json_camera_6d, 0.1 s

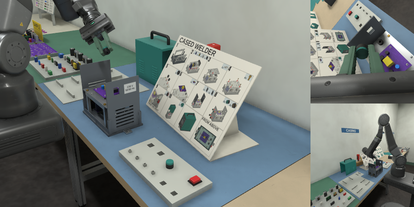R -165 -181 1016, 40 82 -42, -86 49 15, 20. Base. Camera 1339, 0 -90 -44
{"arm": {"position": [-0.165, -0.181, 1.016], "rotation": [-0.334, -0.299, -0.894, -0.855, 0.494, 0.154], "gripper": 0.020}, "base": [0.000, 0.000, 0.000]}

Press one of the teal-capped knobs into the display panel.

{"arm": {"position": [-0.190, -0.201, 1.060], "rotation": [-0.344, -0.385, -0.856, -0.835, 0.543, 0.091], "gripper": 0.000}, "base": [0.000, 0.000, 0.000]}
